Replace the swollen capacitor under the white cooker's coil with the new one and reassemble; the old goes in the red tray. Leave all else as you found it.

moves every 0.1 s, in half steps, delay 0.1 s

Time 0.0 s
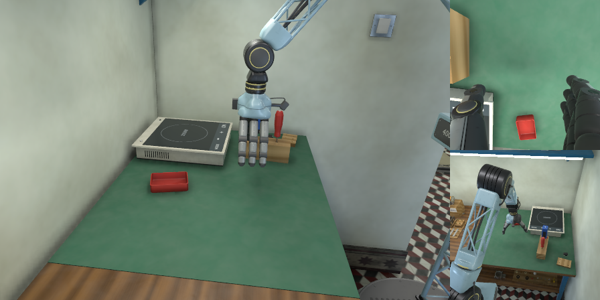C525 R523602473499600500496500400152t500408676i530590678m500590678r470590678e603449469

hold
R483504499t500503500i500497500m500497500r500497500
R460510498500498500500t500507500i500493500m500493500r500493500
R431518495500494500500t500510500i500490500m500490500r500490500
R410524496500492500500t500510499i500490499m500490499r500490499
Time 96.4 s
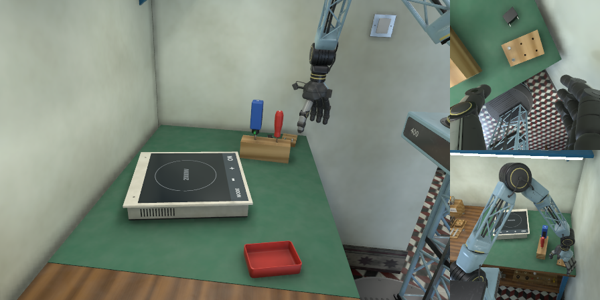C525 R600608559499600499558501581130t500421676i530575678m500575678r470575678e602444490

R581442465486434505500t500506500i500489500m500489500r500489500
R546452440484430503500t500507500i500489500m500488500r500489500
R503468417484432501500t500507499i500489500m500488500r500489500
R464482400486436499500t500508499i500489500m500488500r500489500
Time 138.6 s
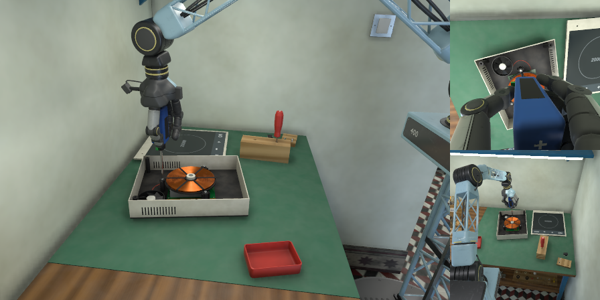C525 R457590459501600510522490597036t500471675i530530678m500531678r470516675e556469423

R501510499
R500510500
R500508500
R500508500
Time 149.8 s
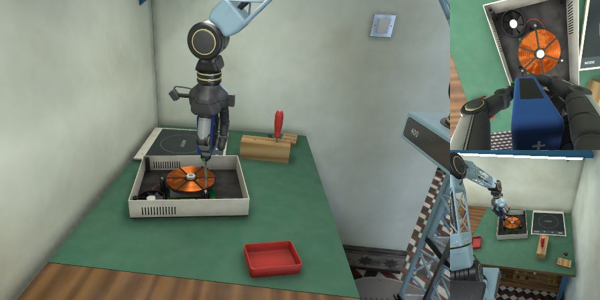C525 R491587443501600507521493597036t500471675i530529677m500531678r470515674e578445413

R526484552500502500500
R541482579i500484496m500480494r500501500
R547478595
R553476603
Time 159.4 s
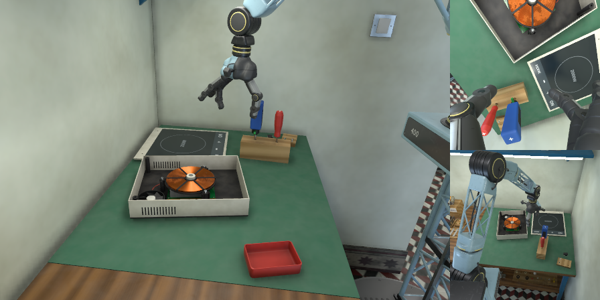C525 R509583508494600503408494540099t500433676i530624657m500555678r470625657e590440463

R451526455499426501500t500509499m500488495
R451526455499428501500t500509500m500488490
R450526456500428503500t500509500m500489486
R450526456498426504500t500509500m500490487
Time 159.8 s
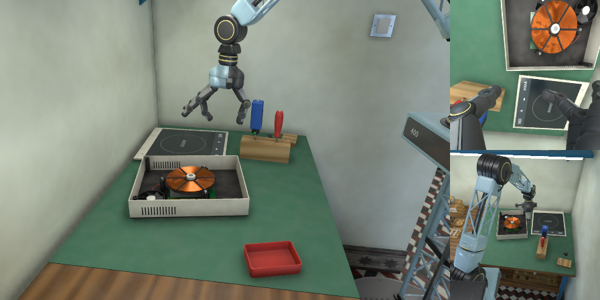C525 R498589498493600499401493484073t500443676i530624657m500539668r470625657e585445468

R449524455497426503500t500509499m500490492
R448526458499428501500t500510494m500490496
R448526458499428501500t500511489m500491499
R449526455499426501500t500511485m500490500
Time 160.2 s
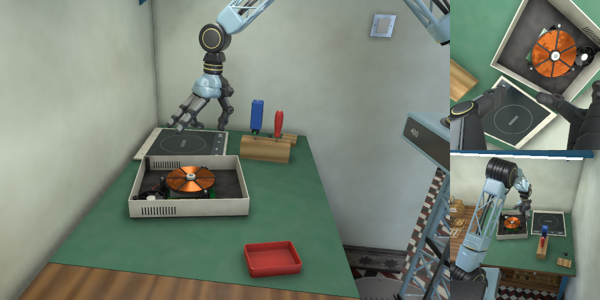C525 R486595488495600494425492434049t500455671i530624657m500527660r470625657e579453474

R450526456497426503500t500511487m500495500
R450526456497428503500t500510492m500495500
R448526458499428501500t500508497m500496500
R449526455499426501500t500506500
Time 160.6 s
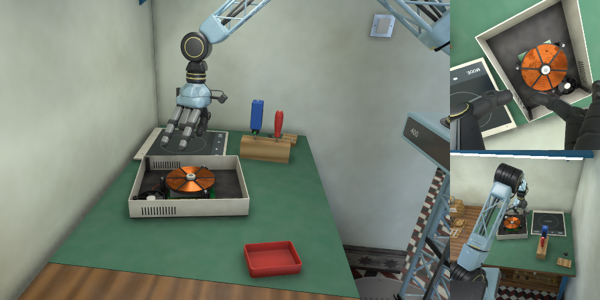C525 R474601478499600491479491403028t500469658i530624657m500520660r470625657e571464479

R447526453499426501500t500505501
R447524456499428501500t500506500
R449526455499428501500t500506500
R450526456499428501500t500505500
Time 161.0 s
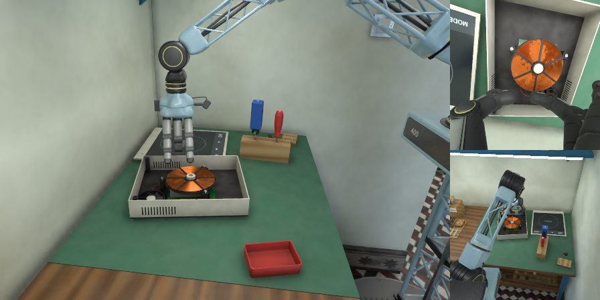C525 R463607468504599490534489407020t500475658i530624657m500518660r470625657e562478480

R454524461499436501500t500505500
R461520465500446500500t500501499m500498499
R470514473500458500500t500503498i500496503m500494497r500498502
R480508483499472501500t500502500i500501500m500500499r500500499
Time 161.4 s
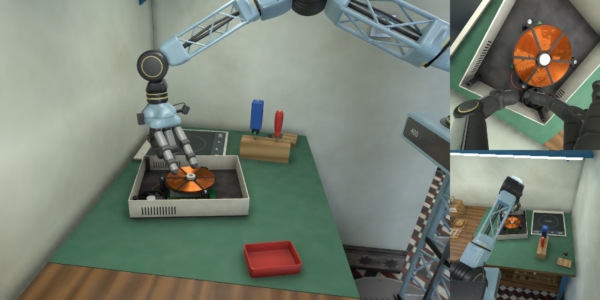C525 R455611461508599492565489425016t500478658i530624657m500516659r470624657e554490477

R490504492499486501500t500502499i500500501m500498499r500499500
Rt500501500i500502499m500503501r500502498
Rt500501500m500502501r500503497
Rr500503497
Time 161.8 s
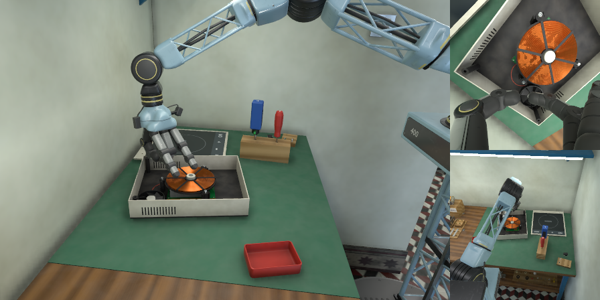C525 R454611460508599492569489429015t500479658i530625657m500517659r470621660e553492477

R500502500r500505496
R500518500r500503497
R500532500
R501536501503500500500r500505496
R503526500r500505496
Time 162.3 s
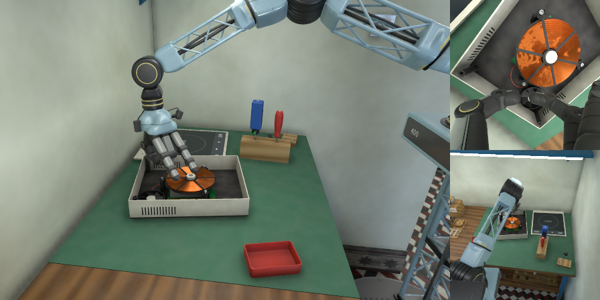C525 R454616460508599492569489429015t500480658i530625657m500518660r470620661e552495477

R503514497
hold
hold
hold
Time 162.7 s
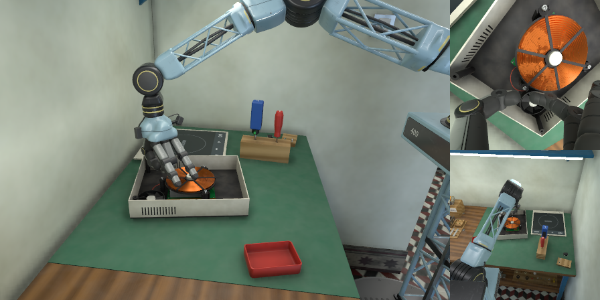C525 R455619460508599493569489429015t500480658i530625657m500518660r470625657e551496476

R501516499
R504532496499500501500e497518511
R504532496
R501520499
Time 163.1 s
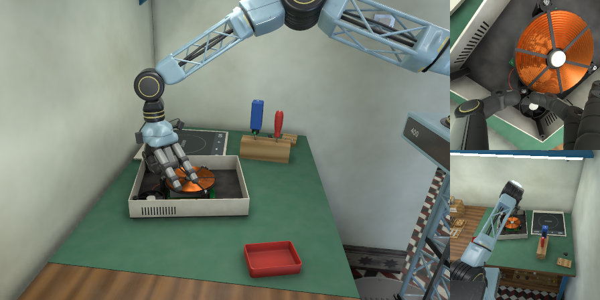C525 R455624460507599492569489429015t500480658i530625657m500518660r470625657e551498478

R501512499
hold
hold
hold
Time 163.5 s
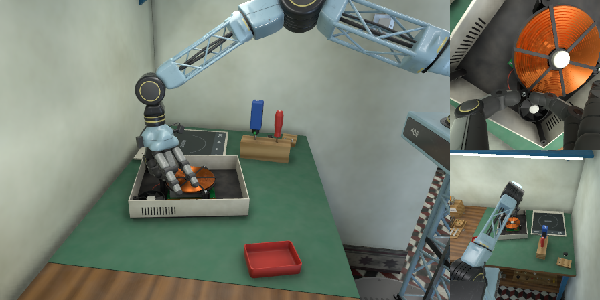C525 R455625459507599492569489429015t500480658i530625657m500518660r470625657e550499478

Rt500502500m500499500
Rt500505500m500496500
hold
Rt500504500m500496500
Rt500504500m500496500
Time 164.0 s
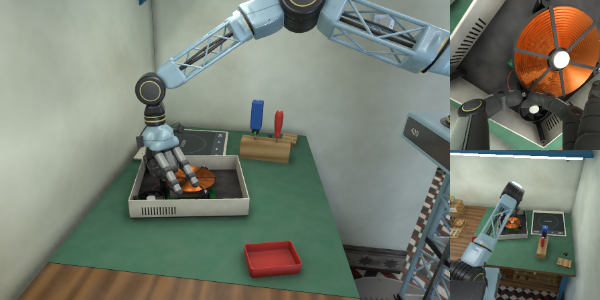C525 R455625459507599492569489429007t500484658i530625657m500514660r470625657e550499478

Rm500496500
Rt500499500m500496500
Rm500496501
R500500500t500501499m500499499
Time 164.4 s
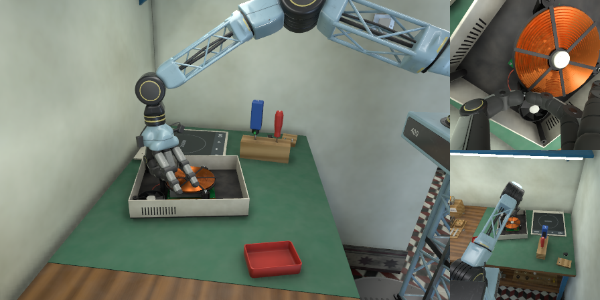C525 R455625459507599492569489429002t500484658i530625657m500510660r470625657e550499478

Rt500504498i500498502m500497498r500497502
Ri500496504r500495504
Ri500494505m500495497r500493506
Rt500504498i500493506m500494497r500492506
Ri500493505m500493496r500492506
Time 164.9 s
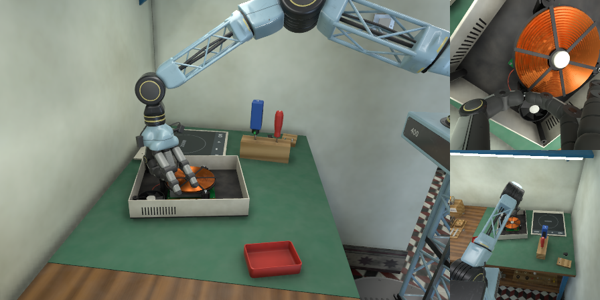C525 R455625460507599492569489429002t500485658i530620661m500510660r470619661e550499478

Rt500505498i500493506r500492506
R500498500i500494505m500492495r500492505
R500496500t500506497i500492505m500491495r500492505
Ri500495503m500490495r500492505
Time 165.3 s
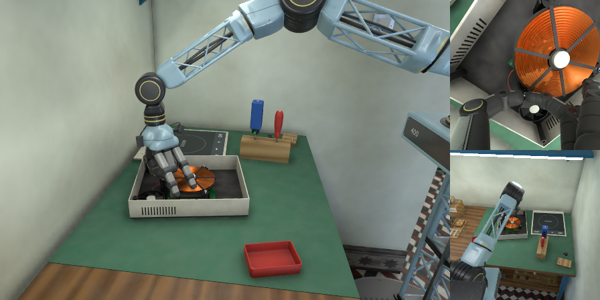C525 R455625460507599492569489429002t500486658i530611668m500511660r470608669e550499478

R500492500i500498501r500492505
R500488500r500492505
R500484500500500500500t500507496i500503498m500490494r500494503
R500482500
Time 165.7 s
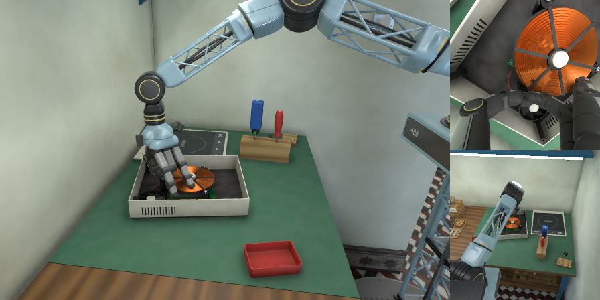C525 R455623459507599492569489429001t500486658i530604673m500510660r470599675e551498478

R500480500
R504478504500502500500r500497501
R519478524500510500500
R537478547500522500500
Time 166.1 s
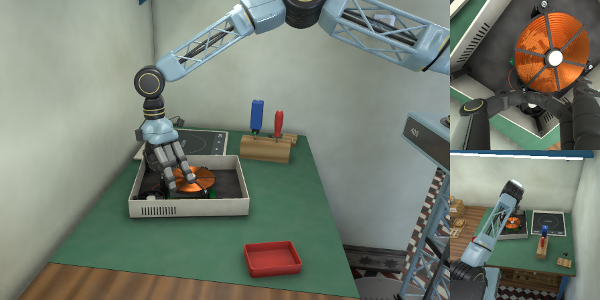C525 R456619460507599492568489428001t500486658i530604673m500510660r470596676e553494479

R554472569500534500500
R565466584500542500500
R572464592500546500500
R574466594499546499500
